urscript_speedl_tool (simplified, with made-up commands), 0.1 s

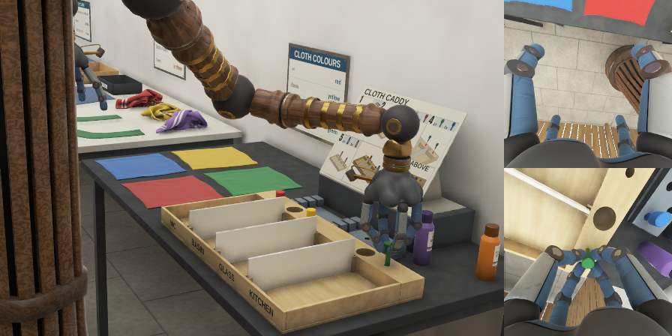R 333 600 1432, 1 100 0, 99 -1 16, 20, tips 0 -19 178, 20 0 179, -1 20 179, -20 0 178. L -531 412 1982, 0 100 0, 99 0 -14, 195, tips 0 110 179, 110 0 179, 0 -110 179, -110 0 179. Base. Camera 1521, 1 29 96, 100 -3 0

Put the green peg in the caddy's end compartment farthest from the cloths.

right: speedl(in_tool([-0.007, -0.003, 0.023, 0.00, 0.00, 0.00]), a=5)
right: rq_move(249)
right: set_thumb([0.000, 0.000, 0.000])
right: set_index([0.000, 0.000, 0.000])
right: set_middle([0.000, 0.000, 0.000])
right: set_ring([0.000, 0.000, 0.000])
left: speedl(in_tool([0.000, 0.000, 0.000, 0.00, 0.00, 0.00]), a=5)
left: rq_move(0)
left: set_thumb([0.000, 0.000, 0.000])
left: set_index([0.000, 0.000, 0.000])
left: set_middle([0.000, 0.000, 0.000])
left: set_ring([0.000, 0.000, 0.000])
set_base([0.000, 0.000, 0.00])
